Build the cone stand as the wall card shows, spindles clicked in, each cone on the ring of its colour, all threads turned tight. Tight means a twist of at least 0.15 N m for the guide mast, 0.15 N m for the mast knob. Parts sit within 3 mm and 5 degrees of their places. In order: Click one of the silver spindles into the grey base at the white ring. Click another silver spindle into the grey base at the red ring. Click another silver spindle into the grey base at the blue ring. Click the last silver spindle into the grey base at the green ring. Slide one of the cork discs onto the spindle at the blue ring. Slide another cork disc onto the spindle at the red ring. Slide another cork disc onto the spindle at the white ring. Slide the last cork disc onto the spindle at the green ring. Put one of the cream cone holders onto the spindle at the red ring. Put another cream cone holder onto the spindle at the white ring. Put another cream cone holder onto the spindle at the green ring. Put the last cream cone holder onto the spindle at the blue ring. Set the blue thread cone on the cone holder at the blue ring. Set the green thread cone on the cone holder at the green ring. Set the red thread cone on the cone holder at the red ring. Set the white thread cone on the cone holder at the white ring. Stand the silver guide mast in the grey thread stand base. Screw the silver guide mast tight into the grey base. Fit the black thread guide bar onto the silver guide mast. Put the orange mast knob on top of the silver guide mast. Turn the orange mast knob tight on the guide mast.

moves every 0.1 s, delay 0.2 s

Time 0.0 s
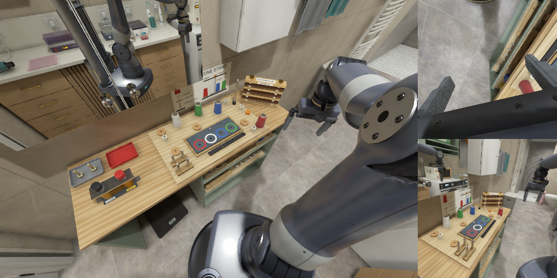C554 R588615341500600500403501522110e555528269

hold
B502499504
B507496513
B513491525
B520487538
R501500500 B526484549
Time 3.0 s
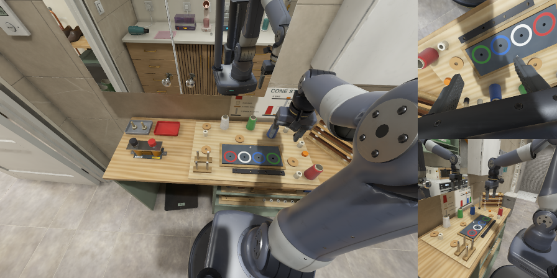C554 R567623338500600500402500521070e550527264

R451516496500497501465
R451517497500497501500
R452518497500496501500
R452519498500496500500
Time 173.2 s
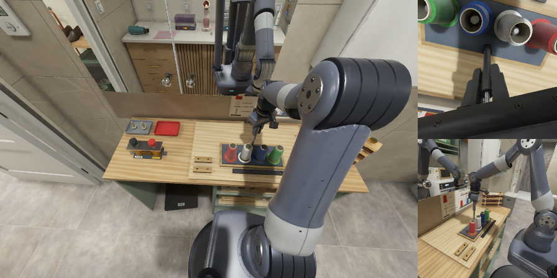C554 R557643362500600500409500457013e550537292

R500499498499547500500
R500500498499553500500
R500500497500554500500
R500500497499555500500
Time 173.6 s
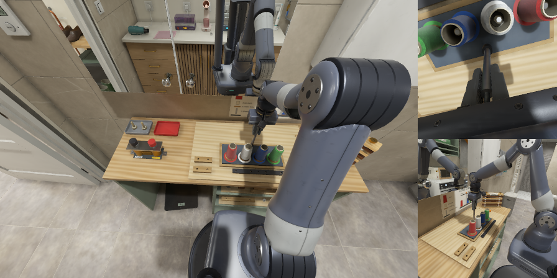C554 R557643362501600500401501512013e550537292

R500500498499555500500
R500499499500500500500
hold
hold
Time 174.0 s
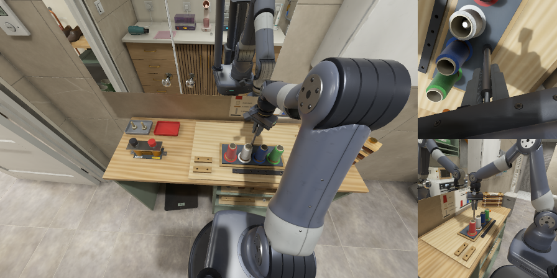C554 R557644362500600500425500567014e550537292

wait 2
R500499499500501500500
R500499499500509500500
R500499498500519501500
R500499498500524501500
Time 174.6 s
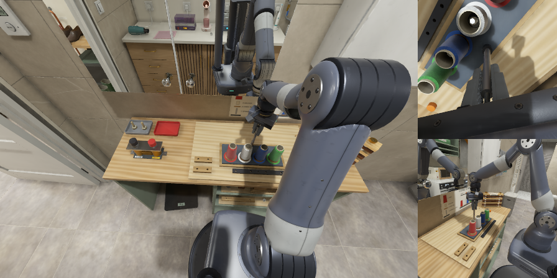C554 R557644362501600500421500562014e550537293

R500499499500525500500
R500499499500525500500
R500499499500524500500
R501499499500524500500
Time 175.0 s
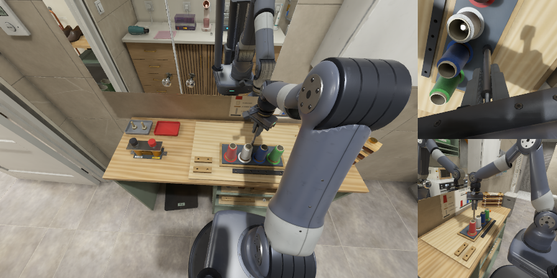C554 R557644362500600500446500584014e550537292

R501499499500524500500
R501499499500525500500
R501499499500523500500
R500499499500514500500
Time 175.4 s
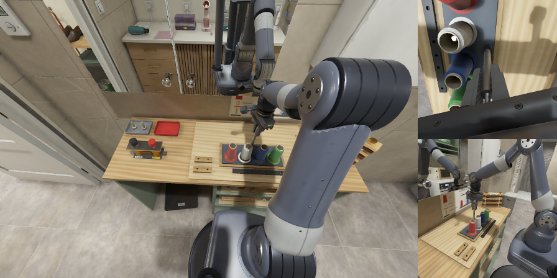C554 R557643362500600500479500598014e550537292

R500499499500506500500
hold
hold
hold
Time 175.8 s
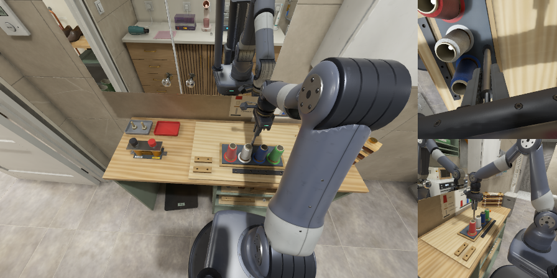C554 R557643362500600500496500600013e550537292

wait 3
R500499498500501500511
hold
hold
R501499499500500500500
hold
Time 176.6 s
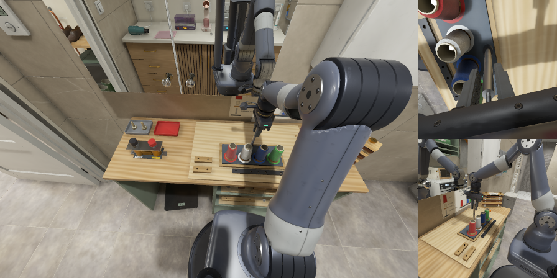C554 R557643362500600500497500600024e550537292

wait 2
R493496499
R485493497
R482494487
R484498475500500500532
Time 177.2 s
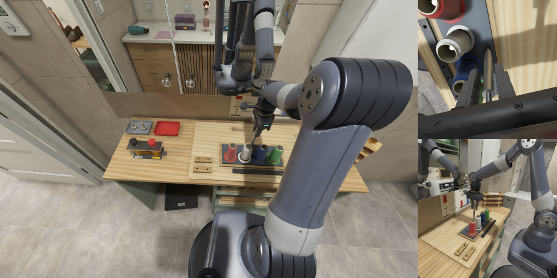C554 R556643362500600500497500600024e550537292

R495499462500501500500
R507500453500502500500
R513505449500505501500
R512513450500507501500
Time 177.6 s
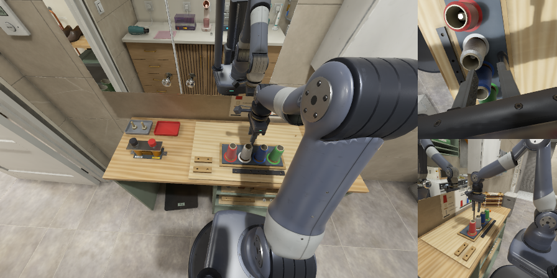C554 R550642349501600500498500600040e548531280

R510526459499505500500
R509538469
R511546479
R513546487
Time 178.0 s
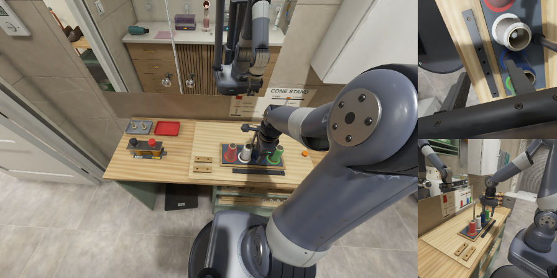C554 R555650330500600500505500600056e549530275

R513540492
R511530495
R506517497
hold
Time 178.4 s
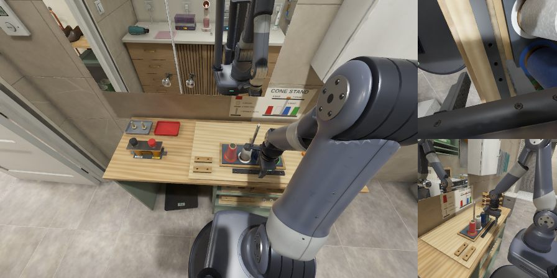C554 R560667325500600499505501600056e553534286

hold
hold
hold
hold
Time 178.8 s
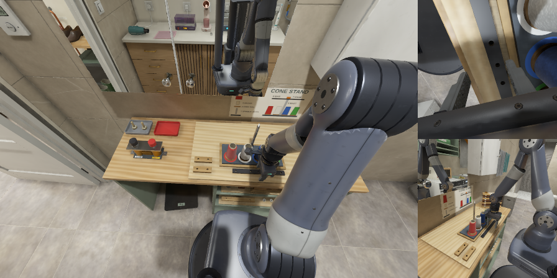C554 R561672325500600499505501600056e555536290

hold
R501500500
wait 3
R500503500
R500507501501500500500
R500508501
R501507499
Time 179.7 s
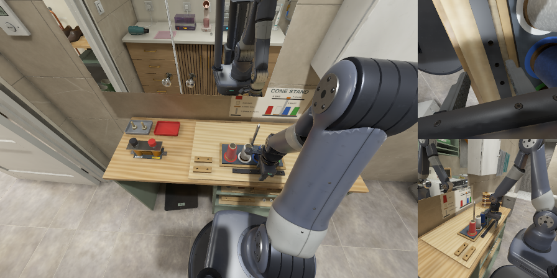C554 R561673325500600500505500600056e555537292

R501506499
R500504499
R500503499
hold
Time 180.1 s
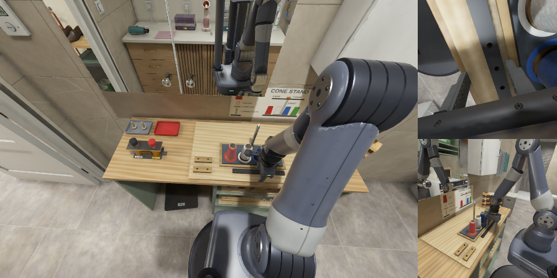C554 R562675325500600501505499600056e555538294

R500503499499500500469
hold
hold
hold
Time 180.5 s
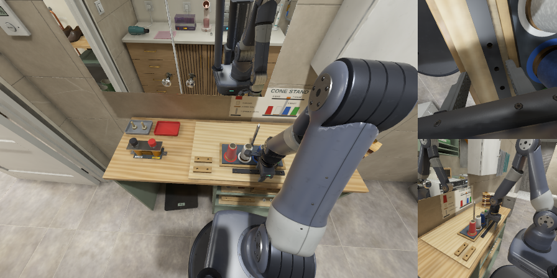C554 R562675326500600502505498600051e555538294

hold
hold
hold
R500504498
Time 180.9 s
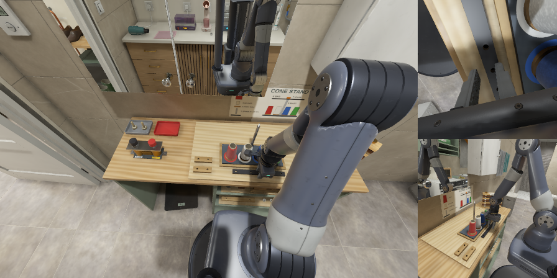C554 R562675326500600501505499600026e555538294

R500504498499500500484
hold
hold
hold
hold
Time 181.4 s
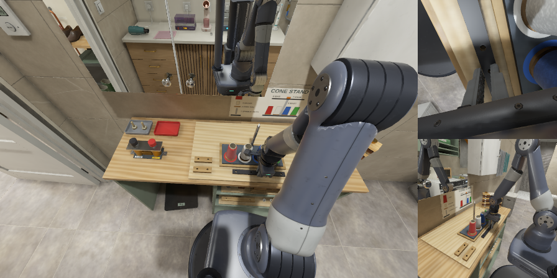C554 R561675326500600501505499600010e555538294

hold
R500500500500500500500
hold
hold
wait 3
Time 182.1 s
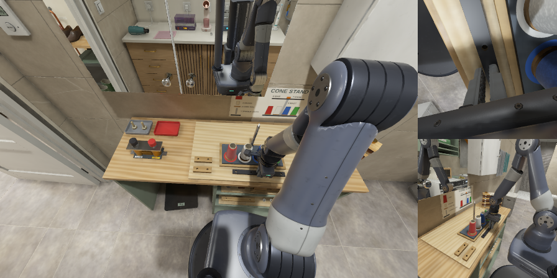C554 R561675326500600501505499600009e555538294

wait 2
R500500500500500500540
R500500500500500500540
R500500500500500500540
R501500500500500500538
hold
R500500499
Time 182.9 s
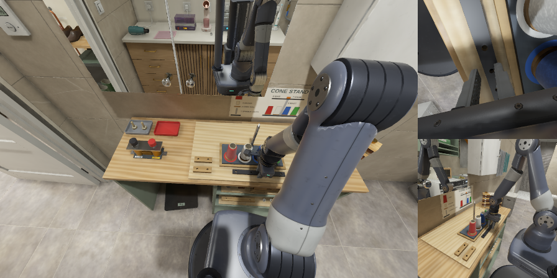C554 R561675326500600501505499600028e555538294

hold
hold
hold
hold
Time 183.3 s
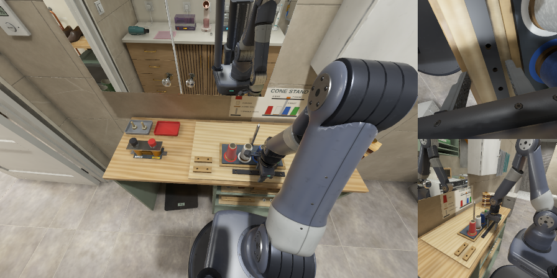C554 R561675325500600500505500600055e555538294

R500499503
R500498503501500500500
R500495502
R500491503501500501500
R501489503
R501492500
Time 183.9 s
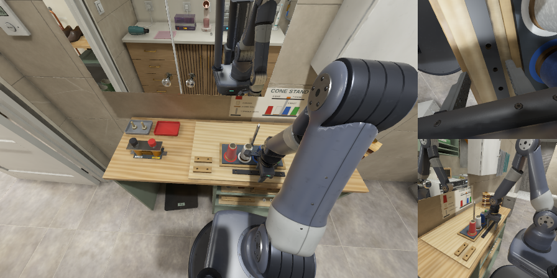C554 R561675324500600499505501600056e555538294

hold
R500499499
hold
hold
